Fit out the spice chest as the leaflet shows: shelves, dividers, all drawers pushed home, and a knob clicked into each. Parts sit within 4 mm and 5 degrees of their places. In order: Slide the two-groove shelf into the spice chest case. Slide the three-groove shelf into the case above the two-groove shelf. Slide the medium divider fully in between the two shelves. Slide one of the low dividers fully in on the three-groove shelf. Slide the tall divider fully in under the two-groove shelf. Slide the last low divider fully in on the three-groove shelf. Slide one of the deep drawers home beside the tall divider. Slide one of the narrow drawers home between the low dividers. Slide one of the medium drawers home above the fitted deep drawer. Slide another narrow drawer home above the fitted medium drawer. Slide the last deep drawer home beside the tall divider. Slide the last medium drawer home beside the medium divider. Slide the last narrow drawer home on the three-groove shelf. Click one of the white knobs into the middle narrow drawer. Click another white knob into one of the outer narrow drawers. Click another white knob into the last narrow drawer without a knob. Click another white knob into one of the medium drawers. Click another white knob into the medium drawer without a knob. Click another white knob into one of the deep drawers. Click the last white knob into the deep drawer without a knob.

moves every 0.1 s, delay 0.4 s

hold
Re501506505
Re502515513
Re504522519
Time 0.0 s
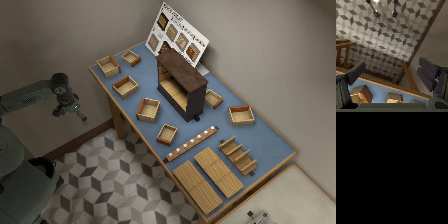C555 R393793443500600500417500555120e311762419

Re504518515
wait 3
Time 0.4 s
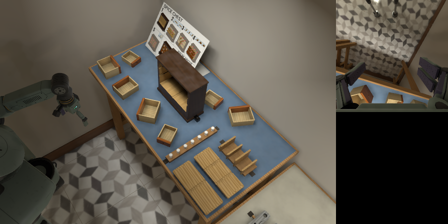C555 R393793443500600500417500555120e312765422

hold
B500500499
B498500490
B495499475
B491498459
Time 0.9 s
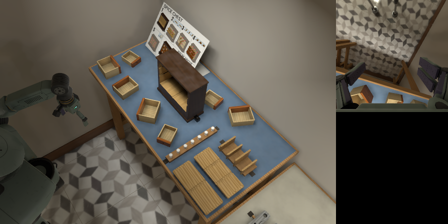C555 R393793443500600500417500555120e313769425

B489498447
B487498437
B486499434
B486499434
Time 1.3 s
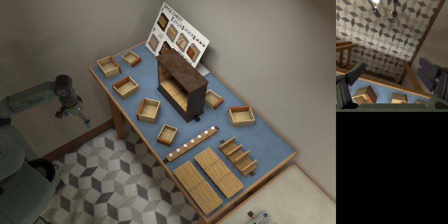C555 R398793439500600500419500559120e316769426

B488498441
B490498451
B493499464
B496500480
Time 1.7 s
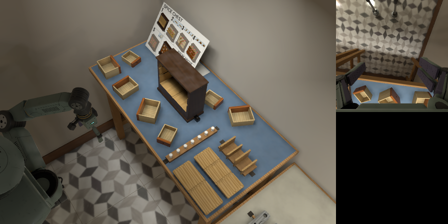C555 R417793422500600500432500573120e333769424

hold
hold
hold
hold
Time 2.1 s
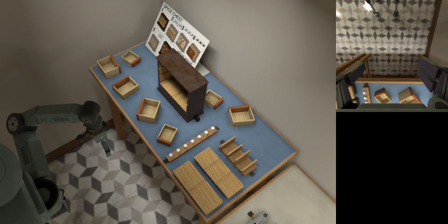C555 R428793407500600500442500582120e346769420

hold
R500498500
R500491500e500491500
R500483500e500482500
R500477500e500477500
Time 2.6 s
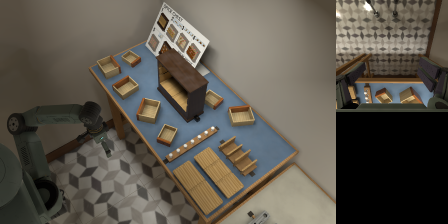C555 R428793407500600500442500582120e347769420

R500476500e501477500
R500476500e501477500
R500482500e499480500
R500490500e499489501
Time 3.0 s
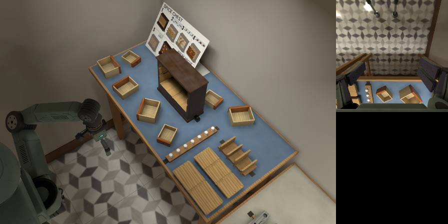C555 R428788407500600500442500582120e347765420

Re499496500
hold
hold
hold
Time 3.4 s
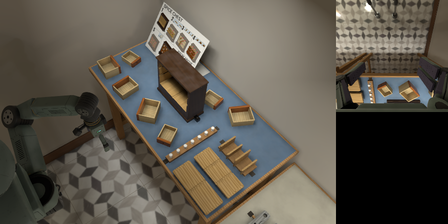C555 R428779407500600500442500582120e347756420

R504502497497496500460e498492496
R509504494494491499460e499492496
R514506491490485498460e502496499
R519508489486480498460e504500502
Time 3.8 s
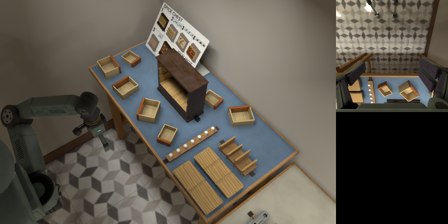C555 R428779407500600500442500582120e347755420

R524511486482474498460
R528512483479469499460
R532513481476466500460
R534513480475465501460e502507504
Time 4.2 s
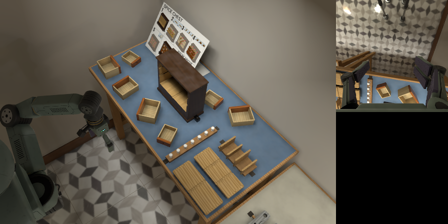C555 R433781404502599489430509571102e347753419

R534513481474464503460e500505502
R534513481474464504465
R535512482473464505500
R535512482472464506500
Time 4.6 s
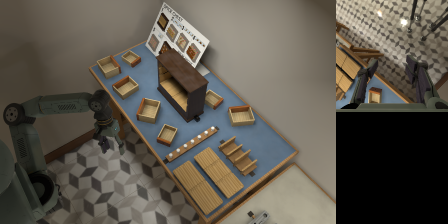C555 R445786397514591462407525526065e350755421

R534511482471466507500e498508502
R535512482470466508500e499505501
R535511484471467509500
R535511484470467509500
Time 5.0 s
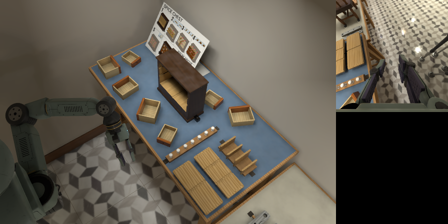C555 R460792389533575442407516468029e350757422

R534511485469468509500
R533511485468468510500
R533511485468469510500
R532511485468469510500
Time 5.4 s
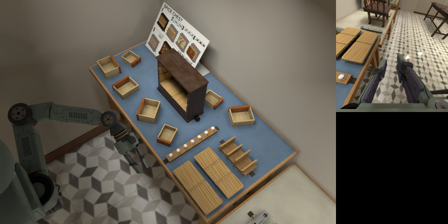C555 R475796382555554436434481428026e351760423

R531511486468469510500
R530510486468469510500
R528511486469470510500e536507510
R527512486470468511500e545512511
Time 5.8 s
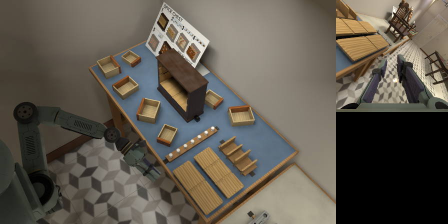C555 R489801375576536445475439425026e355761425

R525513486472466512500e555512510
R522513486475465512500e567510505
R518512485481465510500e579509498
R513511486488465508500e588507488
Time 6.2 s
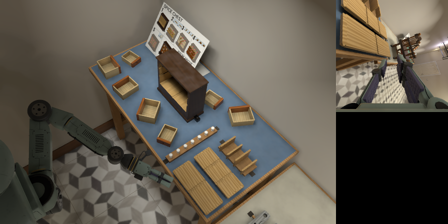C555 R502806370591528469514410460026e367762428

R508510486496465502500e597499473
R505508486504465495500e604502457
R504507487509470490500e593510452
R503507490510478486500e571516454
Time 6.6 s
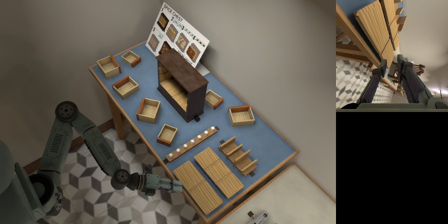C555 R511811365592538505538408504026e394766430

R505512495509486487500
R509519501506493492500
R512523507503497497500
R513523508
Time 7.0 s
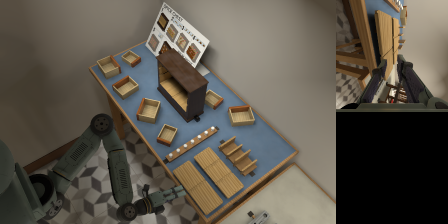C555 R513815360583530547526404515026e433768416

R510517506
R504508503
hold
hold
